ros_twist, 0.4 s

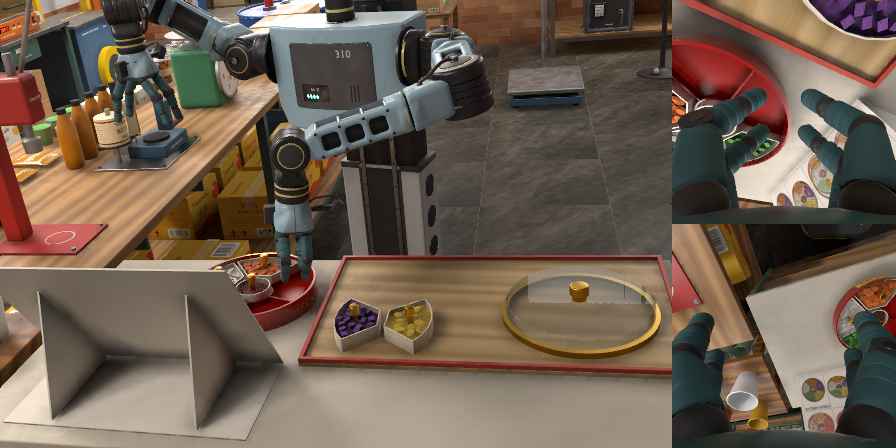R 351 -320 330, 0 0 -100, 0 100 0, 112, tips 19 -66 131, 19 66 131, -19 66 131, -19 -66 131. L 512 98 114, 7 -9 -99, 79 61 0, 27, tips 18 22 131, 19 -22 131, -19 -21 131, -19 21 131. Base. Camera 1523 803 751, -78 -47 -42, -46 88 -12

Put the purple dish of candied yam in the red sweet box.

right_twist: {linear: {x: 0.000, y: 0.002, z: 0.001}, angular: {x: 0.00, y: 0.00, z: 0.00}}
right_gripper: {position: 0.112}
right_thumb: {thumb_x: 0.000, thumb_y: 0.000, thumb_z: 0.000}
right_index: {index_x: 0.000, index_y: 0.000, index_z: 0.000}
right_middle: {middle_x: 0.000, middle_y: 0.000, middle_z: 0.000}
right_ring: {ring_x: 0.000, ring_y: 0.000, ring_z: 0.000}
left_twist: {linear: {x: 0.022, y: 0.172, z: -0.056}, angular: {x: -0.02, y: -0.03, z: -0.54}}
left_gripper: {position: 0.027}
left_thumb: {thumb_x: 0.000, thumb_y: 0.000, thumb_z: 0.000}
left_index: {index_x: 0.000, index_y: 0.000, index_z: 0.000}
left_middle: {middle_x: 0.000, middle_y: 0.000, middle_z: 0.000}
left_ring: {ring_x: 0.000, ring_y: 0.000, ring_z: 0.000}
cmd_vel: {linear: {x: 0.000, y: 0.000}, angular: {z: 0.000}}
